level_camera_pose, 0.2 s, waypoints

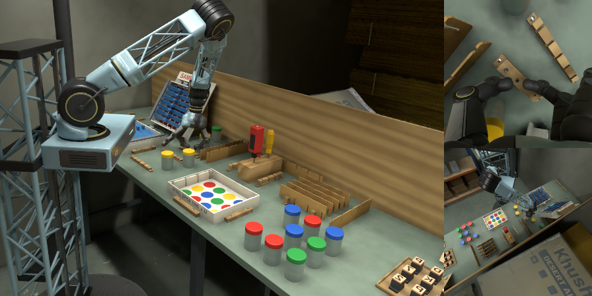R -104 643 1605, -7 99 -8, -99 -6 9, 17, tips 0 -21 158, 30 125 157, 0 19 160, -30 125 157. Base. Camera 672, 2 37 93, 100 -6 0
R474661651493599492401494509017t500500500i500500500m500500500r500500500 B500500500

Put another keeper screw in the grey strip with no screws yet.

R474661651494599492401494509010t500504500m500496500
